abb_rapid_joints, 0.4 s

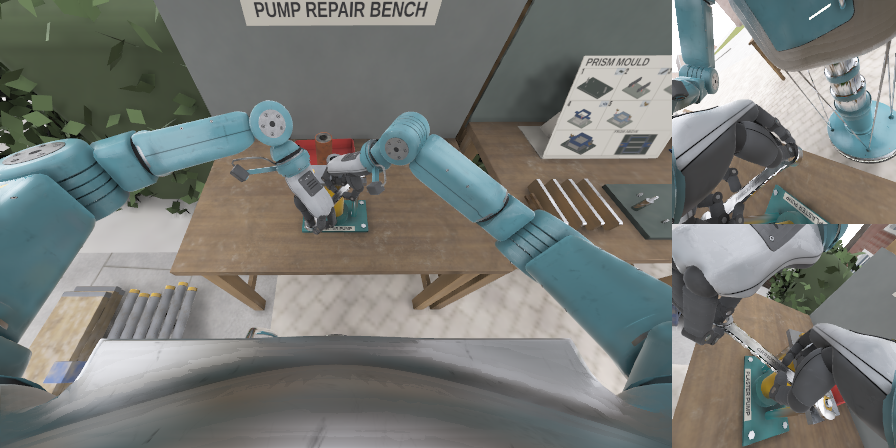R joints 52 21 -53 98 55 -72 3, 471 -12 209, -6 6 -100, 57 82 1, 7, tips 17 32 106, 18 62 109, 6 45 63. L joints 77 27 -83 94 108 -76 -65, 374 46 220, -2 5 -100, 61 79 3, 0, tips 17 -42 123, 22 -55 125, 2 -52 124. Torso joints 386. Base. Head 0 58. Camera 112 -1 648, 53 0 -85, 0 -100 0
T_ROB_R: MoveAbsJ [51.6,21.2,-52.8,98.2,54.7,-72.2,2.9], vmax, fine, tool0;
T_ROB_R: g_MoveTo 6.5;
T_ROB_R: Set_thumb [16.9,32.1,105.8];
T_ROB_R: Set_index [17.6,62.2,109.2];
T_ROB_R: Set_middle [6.3,45.0,62.6];
T_ROB_L: MoveAbsJ [76.7,27.2,-83.1,93.9,107.5,-75.8,-65.2], vmax, fine, tool0;
T_ROB_L: g_MoveTo 0.0;
T_ROB_L: Set_thumb [16.7,-42.0,123.2];
T_ROB_L: Set_index [22.1,-54.6,125.5];
T_ROB_L: Set_middle [2.3,-51.7,124.0];
Set_torso [386.0];
Set_base [0.0,0.0,0.0];
Set_head [-0.1,58.1];

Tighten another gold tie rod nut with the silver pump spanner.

T_ROB_R: MoveAbsJ [51.7,20.7,-53.0,98.0,52.8,-72.6,5.1], vmax, fine, tool0;
T_ROB_R: g_MoveTo 0.0;
T_ROB_R: Set_thumb [16.6,35.2,103.4];
T_ROB_R: Set_index [19.2,53.1,104.3];
T_ROB_R: Set_middle [6.3,45.0,63.4];
T_ROB_L: MoveAbsJ [76.9,27.2,-82.8,91.8,108.3,-78.3,-68.6], vmax, fine, tool0;
T_ROB_L: Set_thumb [20.1,-70.6,108.0];
T_ROB_L: Set_index [18.2,-28.3,110.6];
T_ROB_L: Set_middle [4.3,-43.6,119.6];
Set_base [0.0,-0.1,0.0];
